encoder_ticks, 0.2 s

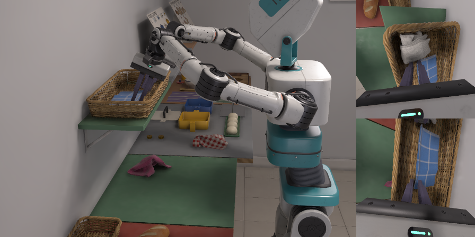R joints 118 28 -97 76 -80 75 -40, 622 -106 406, 46 20 -86, 89 -4 46, 16. L joints 112 21 -83 70 90 -90 -39, 615 95 412, 41 -11 -90, 91 4 41, 16. Torso joints 402. Base. Camera 223 1676 892, 14 -93 -33, -99 -14 -2
3394,2365,947,2918,1136,2900,1588,16,3318,2291,1101,2848,3070,1029,1602,16,402,0,0,2048

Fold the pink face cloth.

3394,2366,947,2918,1136,2900,1588,16,3321,2303,1100,2854,3068,1017,1592,16,402,0,0,2048
